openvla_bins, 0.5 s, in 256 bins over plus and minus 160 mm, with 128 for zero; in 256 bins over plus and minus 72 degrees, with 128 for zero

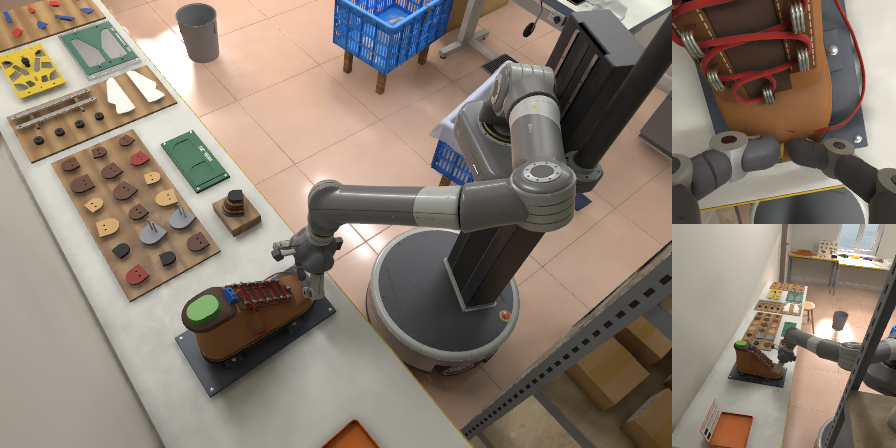R -80 142 1179, -24 66 71, -37 -74 56, 5, tips 0 -15 157, 30 117 163, 0 13 160, -30 116 164. Base. Camera 1128, 5 -57 -82

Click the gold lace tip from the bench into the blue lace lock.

121 129 124 128 128 128 9 128 128 128 128 131 125 128 128 128 128 131 125 128 128 128
